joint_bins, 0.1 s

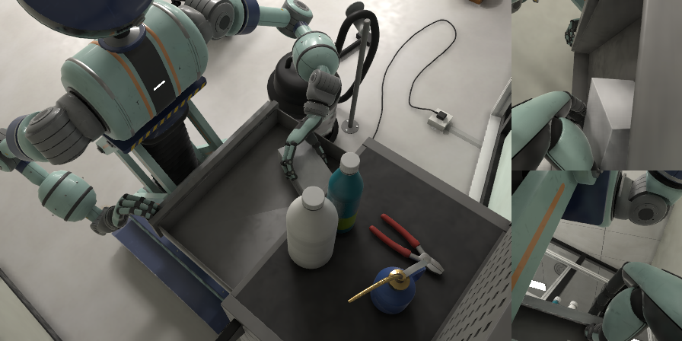R joints -58 16 -3 118 -5 75 13, 194 -175 55, 89 45 8, -7 -3 100, 8, tips 15 34 124, 20 56 125, 4 57 122, -13 67 120. L joints 2 56 -14 130 91 -52 -96, 416 167 49, 65 -35 -68, 41 91 -8, 86, tips 15 0 126, 20 -104 123, 4 -99 125, -12 -97 122. Torso joints 361. Camera 782 -332 1080, -39 34 -86, 75 66 -8

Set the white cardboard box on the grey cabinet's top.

128 128 128 128 128 128 128 1 128 128 128 128 128 128 128 128 128 128 128 128 122 132 132 136 123 132 137 189 128 128 128 128 128 128 128 128 128 128 128 128 128
